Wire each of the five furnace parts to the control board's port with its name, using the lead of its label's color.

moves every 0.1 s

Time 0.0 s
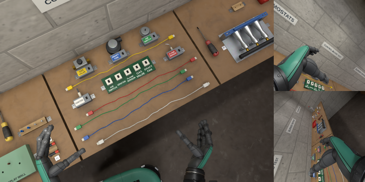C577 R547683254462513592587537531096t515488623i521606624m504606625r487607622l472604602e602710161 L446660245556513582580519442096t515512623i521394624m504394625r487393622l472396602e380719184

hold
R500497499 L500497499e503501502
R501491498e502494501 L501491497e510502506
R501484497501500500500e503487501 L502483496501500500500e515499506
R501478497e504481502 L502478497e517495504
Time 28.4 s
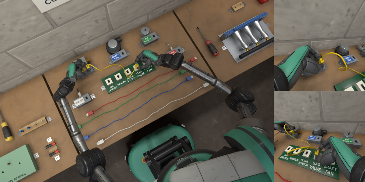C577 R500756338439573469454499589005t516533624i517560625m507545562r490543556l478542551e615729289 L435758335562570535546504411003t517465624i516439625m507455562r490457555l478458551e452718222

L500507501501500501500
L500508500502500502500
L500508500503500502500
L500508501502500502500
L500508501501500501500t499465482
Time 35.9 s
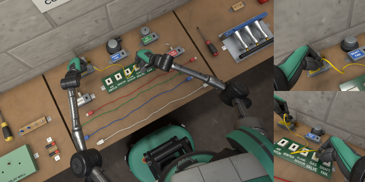C577 R499752338468593484452498588000t517542624i517551626m507545563r490543556l478542551e605723295 L435754336530594518548502412000t516461626i519449626m506455563r490457556l478458551e449711224

R500504501t498491500i498510500m500501507r500498508l500499505 L499504502t499506499i498492500m500499507r500501505l501502504
R500499501t498486500i497515500m500499509r500499505l500498505 L499500501499500500500t499511499i497485500m500501509r500502505l501503507
R503491502t498484500i497516500m500499507 L497491497502500502500t499512499i496482500m500501507
R506481503t498489500i499509500r500500502l500500502 L494482495506500504500i496481501m500501504r500500502
R509476503502500501500t499497500i499502500l501500502 L491474494511500506500t500503500i496484501r500500502l500500502
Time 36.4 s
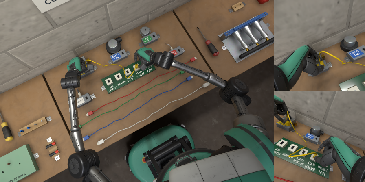C577 R500749339470594484452500588014t515527624i515567625m507544574r490541563l478539557e606721296 L435752335528594518547503412010t515473624i516439624m506457574r490459562l479461558e447712221

R510475503504500502500t500499500i500501500r500500502e512490504 L488466494515499509500t500501500i496485500e484499473
R511477502505500503500t500498500i500502500r500500502l501500502 L494476490512499513500t500502500i499496500r500500502
R512481502506500504500 L498481490510498516500t500502500i501502500r500500502
R515485503508500504500 L501484489507497517500i501505501
R518486503510500504500r500499501 L502486487504496517500r500501501
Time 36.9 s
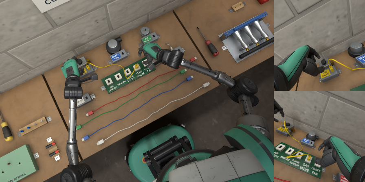C577 R506737341464593494453488587017t515524624i515569625m507544574r490541566l479539559e615718296 L431738331504592539545533417017t515475624i515428625m506457574r490459565l478461559e441713208

R521487501513501501500 L503487485500494517500r500501501
R523489500516502498500 L505488483498493517500
R525492500517503494500 L506491480495493516500
R527493500517504492500 L507494478492493515500
R529495500515505490500 L507496477489492514500
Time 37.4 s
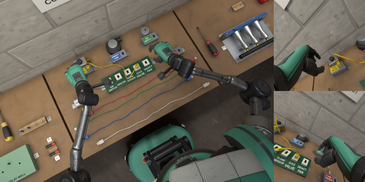C577 R519731342469593522455465583017t515524624i515569625m507544574r490540566l479539559e627716293 L432732321472590532543542420017t515475624i515430626m506457574r490460566l478461559e439714203

R531498501514506489500 L508497476488492513500
R532500502512507488500 L509499475487493512500
R533501502511508486500 L509501474485494511500
R532502502509508484500e510491499 L509504474484494510500
R532504502506508483500 L509506474484494510500
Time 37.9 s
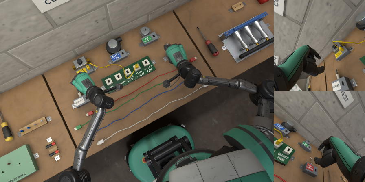C577 R538731344495589545457458580017t515524624i515569625m507544574r490540566l479539559e635712291 L436732307449586507545533417017t515475624i515430626m506457574r490460566l478461559e439713205

R531506503504508483500 L508508475484495509500e500496506
R530509503503507482500 L508509476484496508500
R529510504501506481500 L506511477485497508500
R527511504499506481500 L506513478486497507500
R526513504499505481500 L506515479486498507500
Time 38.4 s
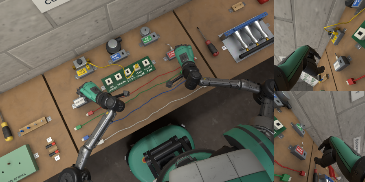C577 R555735346530583547454469583017t515524624i515569625m507544574r490540566l479539559e637710291 L439736293437575481547518414017t515475624i515430626m506457574r490460566l478461559e440712206

R525516503498504481500 L505516480487498507500
R524518503497504482500 L504518481488498506500
R522521504497503482500 L504520482489499506500
R520524504497502482500 L503524484490499504500
R518526503497502483500 L502526486492499503500
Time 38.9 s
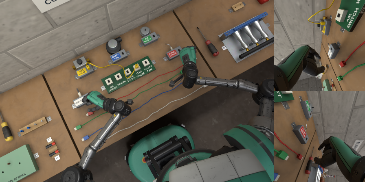C577 R568745348559569541452489587017t515524624i515569625m507544574r490540566l479539559e636711291 L441746283430562465548505412017t515475624i515430626m506457574r490460566l478461559e441715206

R514528502497501486500e495504501 L501527488495500501500
R510528501498500489500 L501528491497500499500
R506523501499500494500 L501524495
R503518500 L501518497e501503499
R501510500 L500509499
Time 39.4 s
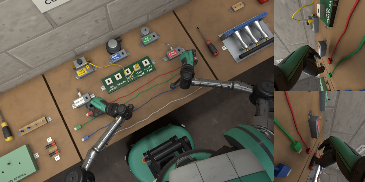C577 R574758349570560538452500588017t515524624i515569625m507544574r490540566l479539559e634714291 L442759278430560462548500412017t515475624i515430626m506457574r490460566l478461559e442719204

L500503500
R500500500 L500500500
hold
hold
hold
R500507500499500500500 L500507499500501500500
